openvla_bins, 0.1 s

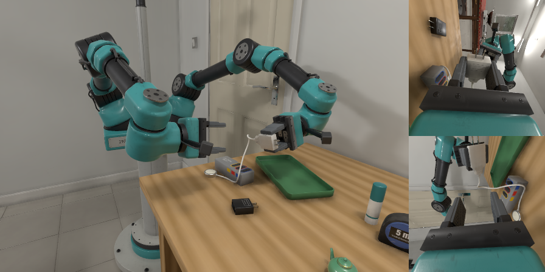R 35 3 615, 86 -1 51, 0 100 3, 52. L 176 11 633, -81 34 -48, -24 -94 -26, 40. Camera 351, 0 -95 -30

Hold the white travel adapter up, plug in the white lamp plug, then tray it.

115 124 122 123 126 139 141 132 130 130 142 124 116 81
